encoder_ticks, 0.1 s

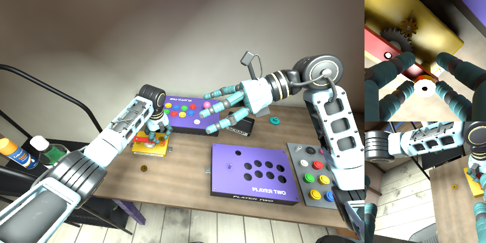R joints 21 39 -3 124 -79 86 -97, 404 -110 380, 7 89 -45, 85 -29 -44, 112, tips 19 -66 131, 19 66 131, -19 66 131, -19 -66 131. L joints 51 -4 -44 49 30 -92 150, 556 35 82, 0 0 -100, 43 -90 0, 21, tips 19 19 131, 19 -18 131, -19 -19 132, -19 18 131. Torso joints 787. Base. Head -7 50. Camera 131 -10 682, 63 -8 -77, -12 -99 0
2289,2487,2019,3460,1155,3027,945,112,19,-66,131,19,66,131,-19,66,131,-19,-66,131,2626,2002,1552,2605,2392,1007,3755,21,19,19,131,19,-18,131,-19,-19,132,-19,18,131,787,0,0,2048,1970,2621

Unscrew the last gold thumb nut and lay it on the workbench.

2288,2487,2019,3461,1155,3027,945,112,19,-66,131,19,66,131,-19,66,131,-19,-66,131,2602,2004,1587,2634,2356,988,3942,33,19,25,131,19,-24,131,-19,-17,130,-19,18,129,787,0,0,2048,1970,2621
